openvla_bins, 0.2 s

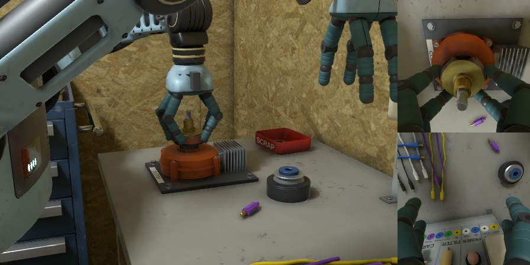R 204 -64 592, 2 97 26, -11 -25 96, 112, tips 19 -66 131, 19 66 131, -19 66 131, -19 -66 131. L -15 3 870, 2 97 26, 96 -9 26, 54, tips 19 34 130, 19 -36 131, -19 -22 130, -19 21 130. Base. Camera 313, -2 -97 -26

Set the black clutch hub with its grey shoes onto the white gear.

128 128 128 128 128 128 255 128 128 128 128 128 128 128 128 128 128 128 128 128 128 127 127 128 128 91 128 128 128 128 128 128 128 128 128 128 128 128 128 128 128
